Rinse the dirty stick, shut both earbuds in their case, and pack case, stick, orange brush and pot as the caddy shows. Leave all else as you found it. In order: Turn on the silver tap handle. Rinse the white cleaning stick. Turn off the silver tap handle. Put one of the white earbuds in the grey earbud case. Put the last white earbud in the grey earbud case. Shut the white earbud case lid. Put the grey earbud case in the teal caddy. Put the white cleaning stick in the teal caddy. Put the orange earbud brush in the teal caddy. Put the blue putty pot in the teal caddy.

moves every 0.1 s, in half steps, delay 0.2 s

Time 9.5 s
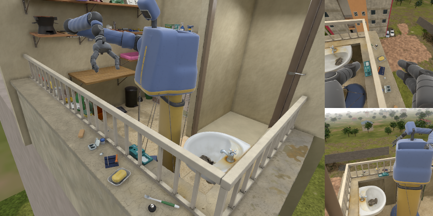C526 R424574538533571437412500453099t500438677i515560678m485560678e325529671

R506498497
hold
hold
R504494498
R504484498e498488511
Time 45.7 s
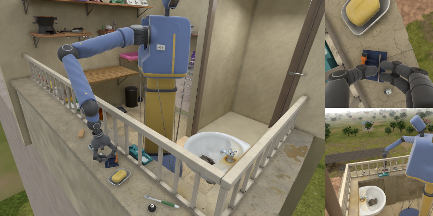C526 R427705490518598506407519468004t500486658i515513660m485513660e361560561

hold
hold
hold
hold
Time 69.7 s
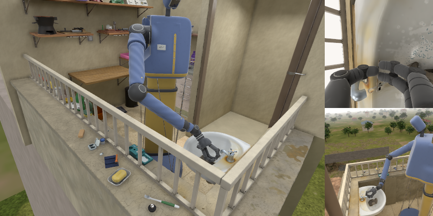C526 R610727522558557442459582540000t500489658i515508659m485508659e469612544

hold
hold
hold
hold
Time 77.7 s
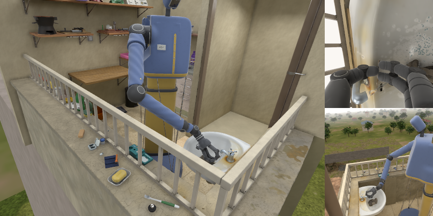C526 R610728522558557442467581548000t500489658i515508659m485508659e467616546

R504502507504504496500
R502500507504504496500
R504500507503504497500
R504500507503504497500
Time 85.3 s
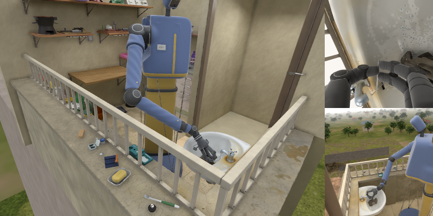C526 R608730524558557442486577562000t500489658i515508659m485508659e460624551

R497498500
R497498500
hold
R499498499
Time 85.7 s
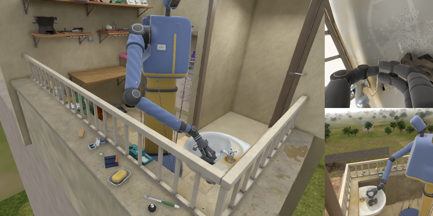C526 R607730524558557442486577562000t500489658i515508659m485508659e460624551

hold
hold
hold
hold
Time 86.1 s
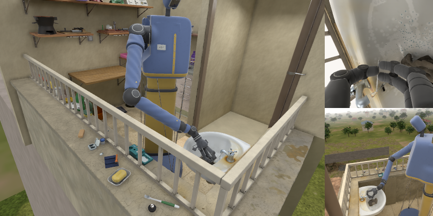C526 R606730523558557442486577562000t500489658i515508659m485508659e459623551

hold
hold
hold
hold
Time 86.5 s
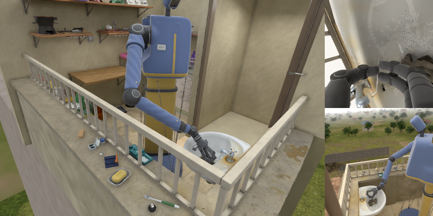C526 R606730523558557442486577562000t500489658i515508659m485508659e459623551

hold
hold
hold
hold
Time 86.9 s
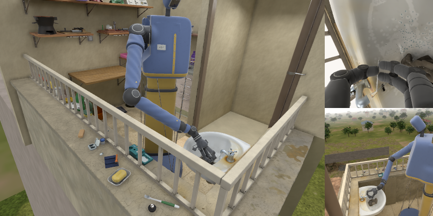C526 R606730523558557442486577562000t500489658i515508659m485508659e459624551

hold
hold
hold
hold
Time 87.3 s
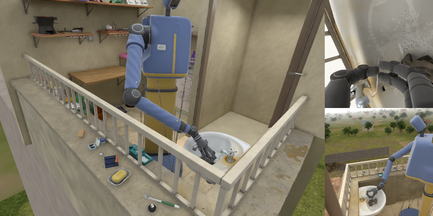C526 R606730523558557442486577562000t500489658i515508659m485508659e459624551

hold
hold
hold
hold
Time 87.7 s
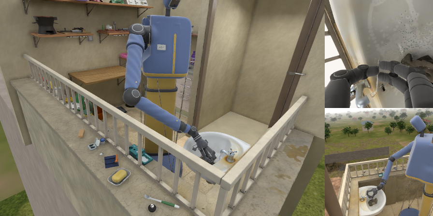C526 R606730523558557442486577562000t500489658i515508659m485508659e459624551

hold
hold
hold
hold
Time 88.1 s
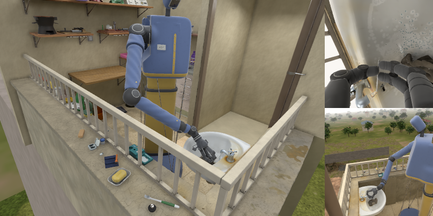C526 R606730523558557442486577562000t500489658i515508659m485508659e459624551

hold
hold
hold
hold
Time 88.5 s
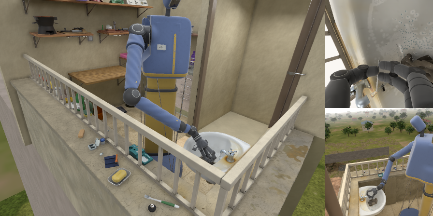C526 R606730523558557442486577562000t500489658i515508659m485508659e459624551

hold
hold
hold
hold
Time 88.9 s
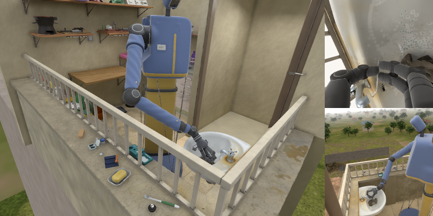C526 R606730523558557442486577562000t500489658i515508659m485508659e459624551

hold
hold
hold
hold
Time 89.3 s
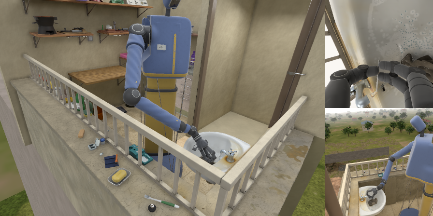C526 R606730523558557442486577562000t500489658i515508659m485508659e459624551

hold
hold
hold
hold
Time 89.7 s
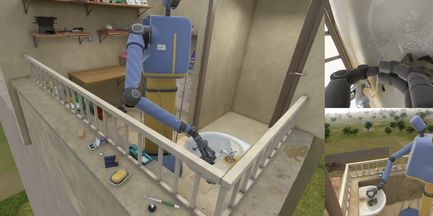C526 R606730523558557442486577562000t500489658i515508659m485508659e459624551

hold
hold
hold
hold
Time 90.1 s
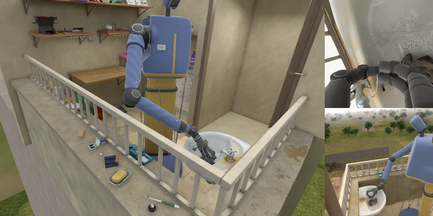C526 R606730523558557442486577562000t500489658i515508659m485508659e459624551

hold
hold
hold
hold
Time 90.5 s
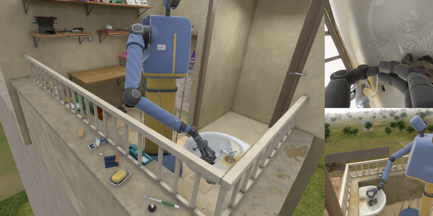C526 R606730523558557442486577562000t500489658i515508659m485508659e459624551

hold
hold
hold
hold
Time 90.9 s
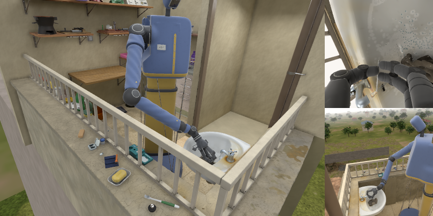C526 R606730523558557442486577562000t500489658i515508659m485508659e459624551

R493498510e497496497
R484498520
R473494529
R467490538
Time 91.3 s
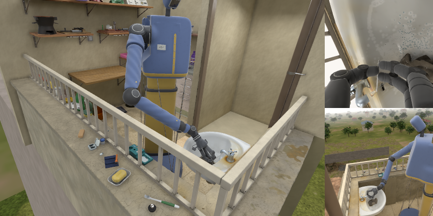C526 R605730525558557442486577562000t500489658i515508659m485508659e458623551

R466474536
R469458536
R468442531
R471430525500500497500
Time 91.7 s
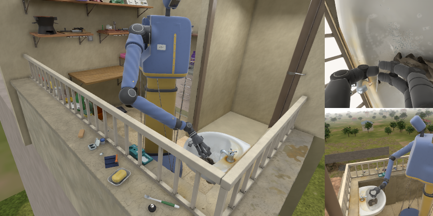C526 R597725533558558442486577562000t500489658i515508659m485508659e451621549

R471416511500502497500e453458475
R470410497501502496500e450452475
R468402481501504496500e440448476
R468398476503504494500e434450479
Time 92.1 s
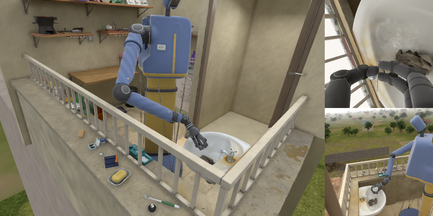C526 R590708535559557442488577563000t500489658i515508659m485508659e441612544

R465396473503504494500e430450484
R461396474503504494500e426450488
R457400476505506494500e426452494
R453400475505508494500e423452497
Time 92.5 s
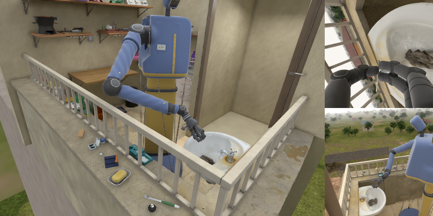C526 R582686530559556442493575565000t500489658i515508659m485508659e427601541

R448404479505508494500e424454502
R444406478505510494500e422454507
R438410478507510496500e421454511
R436414478507510496500e421452514
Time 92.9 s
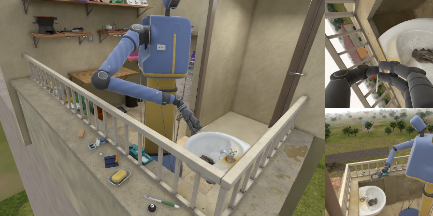C526 R570665524558556440501573569000t500489658i515508659m485508659e410591541

R430418475507512496500e423450515
R427424475508514497500e428448515
R423430471510514495500e428442518
R418434467510514495500e431434521
